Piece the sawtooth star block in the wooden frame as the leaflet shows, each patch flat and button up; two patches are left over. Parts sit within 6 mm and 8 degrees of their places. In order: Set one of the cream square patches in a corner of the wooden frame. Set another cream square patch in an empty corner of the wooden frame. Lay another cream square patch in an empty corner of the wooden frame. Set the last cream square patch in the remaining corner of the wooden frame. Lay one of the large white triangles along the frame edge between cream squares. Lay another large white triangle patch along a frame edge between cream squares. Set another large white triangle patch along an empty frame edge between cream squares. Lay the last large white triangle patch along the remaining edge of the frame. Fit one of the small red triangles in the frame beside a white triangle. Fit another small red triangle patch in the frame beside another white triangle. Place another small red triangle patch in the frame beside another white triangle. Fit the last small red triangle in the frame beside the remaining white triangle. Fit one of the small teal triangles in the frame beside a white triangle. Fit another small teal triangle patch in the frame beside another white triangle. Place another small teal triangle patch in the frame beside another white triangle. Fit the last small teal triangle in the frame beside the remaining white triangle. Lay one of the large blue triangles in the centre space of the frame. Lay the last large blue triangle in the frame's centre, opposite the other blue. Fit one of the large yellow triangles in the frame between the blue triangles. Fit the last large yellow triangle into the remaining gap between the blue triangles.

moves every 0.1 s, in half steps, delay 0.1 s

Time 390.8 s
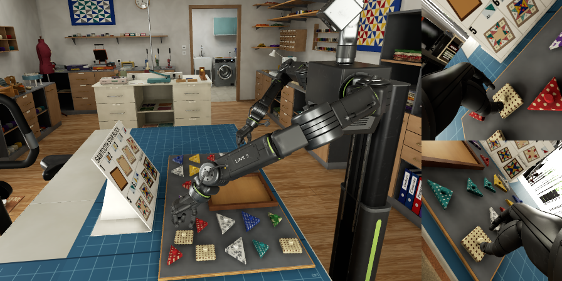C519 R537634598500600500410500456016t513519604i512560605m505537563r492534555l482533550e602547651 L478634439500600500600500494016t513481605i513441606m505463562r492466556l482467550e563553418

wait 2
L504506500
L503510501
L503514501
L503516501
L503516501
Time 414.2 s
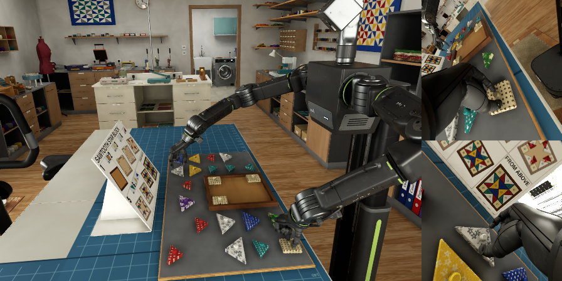C519 R460638557499600500404499472024t513514605i513565606m506537562r492534556l482533550e541571605 L557641429500600500529500404008t512476605i513446605m505463562r492466555l482467550e616551393

Lt500495500i500505500
Lt500495500i501505500
Lt500498499i500503499
Lt501494498i501507498m500500499r500500499l500500499
Lt501492497i501508497m500500497r500500497l501500498
Lt501491497i502509497
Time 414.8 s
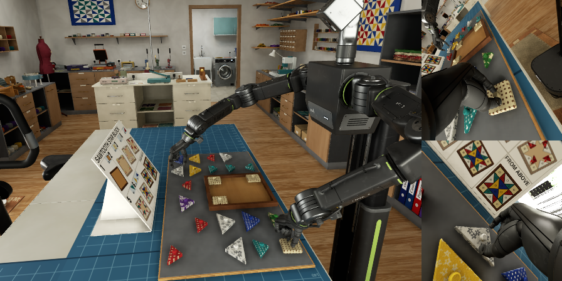C519 R460638557499600500404499472024t513514605i513565606m506537562r492534556l482533550e541571605 L557641429500600500529500404003t513472605i513449606m505463562r492466555l482467550e616551393

Lm500500497l501500498
L503502501m500500497r500500498l500500498
L503486501r500500498l500500498
L503460501
L499442512m500500497r500500498l500500498
L498440526
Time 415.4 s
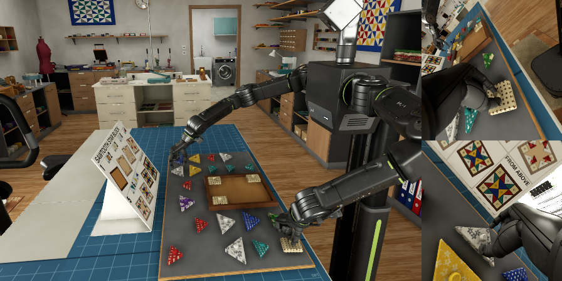C519 R460638557499600500404500472024t513514605i513565606m506537562r492534556l482533550e541571605 L557639429500600500529500404003t513472604i514450605m505463557r492466551l482467546e617551393

L495452559499498498500
L488466594499496498500
L482478622500496500500r500499499l500499499
L480486639500494500500
L482492647501494502500
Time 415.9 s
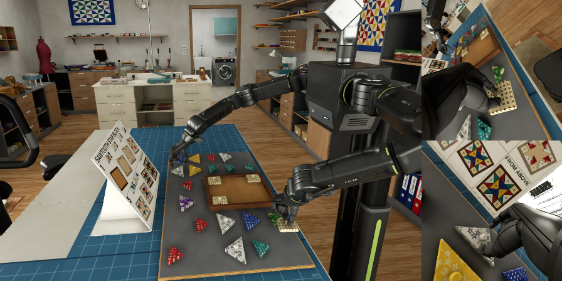C519 R460638557499600500404499472024t513514605i513565606m506537562r492534556l482533550e541571605 L554630444501600499530499405003t513472604i514450605m505463555r492466549l482466545e614550393

L481496650
L482500651503494501500r500499499l500499499
L482502651503494501500
L483508649503494501500
L483516644504494503500
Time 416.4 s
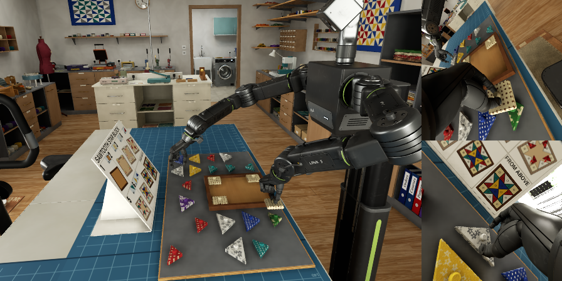C519 R460638557499600500404499472024t513514605i513565606m506537562r492534556l482533550e541571605 L550629470501600499534498406003t513472604i514450605m505463555r492465548l482465544e597552397

L488522624
L491526595
L496522561
L498516530501498502500
hold
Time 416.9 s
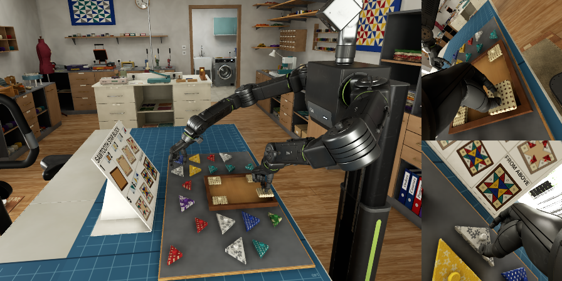C519 R460638557499600500404500472024t513514605i513565606m506537562r492534556l482533550e541571605 L547632492500600500536500407003t513472604i514450605m505463555r492465548l481465543e578560406

L502504504
hold
hold
Rt500501500i500498500
R503504501t500506500i500493500 L501504502501498502500
R503508501499500498500 L500508500503494501500
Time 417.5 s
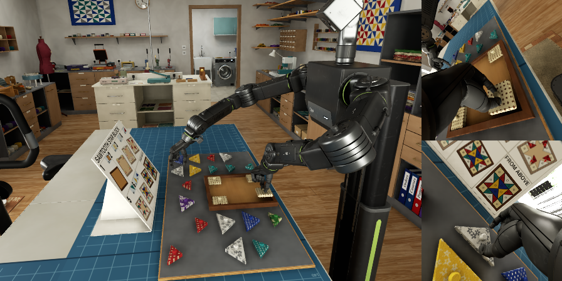C519 R460638557499600500404499472024t513514605i513565606m506537562r492534556l482533550e541571605 L547633494500600500536500407003t513472604i514450605m505463555r492465548l482465543e577562407

R503512501t500506500i500493500 L500512500503492501500
R502514499t500505500i500493500 L500514500
R502516499t500505500i500493500 L501516502501496502500
R502516499t500505500i500493500 L501514502
R502514499t500505499i501492499 L503516501
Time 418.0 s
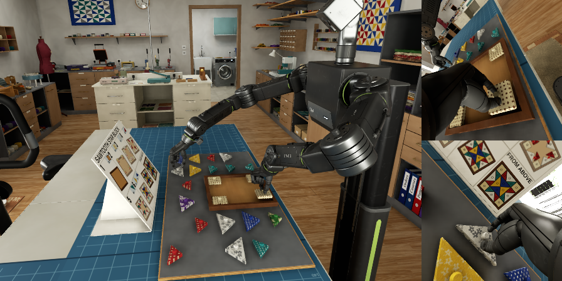C519 R460640557500600500404500472011t513522605i513554606m506537562r492534556l482533550e541572604 L546635494499600501540502408003t513472604i514450605m505463555r492465548l481465543e578564407

Rt500506499i501492499 L503514501
Rt500505500i501495500 L503516501
Rt500504499i501495498r500500499 L503516501
Rt501508498i502491497m500500497r500500497l500500498 L502516499
L504514498
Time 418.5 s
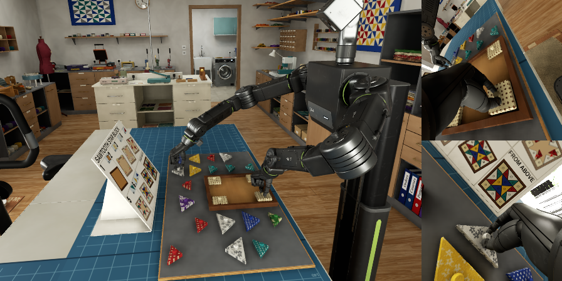C519 R460641557500600500404500472004t513526605i513549607m506537562r492534555l482533550e541572603 L546638494499600501540502408003t513472604i514450605m505463555r492465548l482465543e579566408

Ri501491497l501500498 L504512498
Rm500500497r500500498l501500498
Rr500500498
hold
Rm500500497r500500498l500500498 L503502501
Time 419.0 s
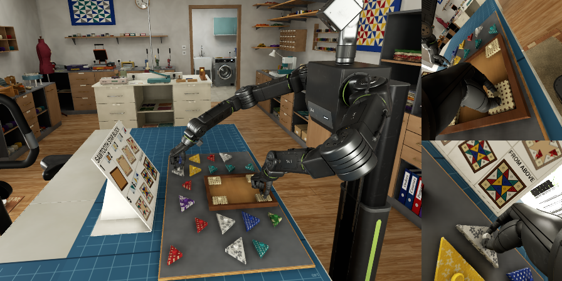C519 R460641557500600500404500472004t513526605i513548606m506537557r492534551l483533546e541572603 L546640493499600501540502408003t513472604i514450605m505463555r492465548l482465543e579566408

hold
hold
R503486501m500501498r499501499l500501499 Lt500496499i500504499
R503460501 L503500501t500501500i500499500
R510442497500494500500
R521440493500486500500 L503498501t500502500i500498500
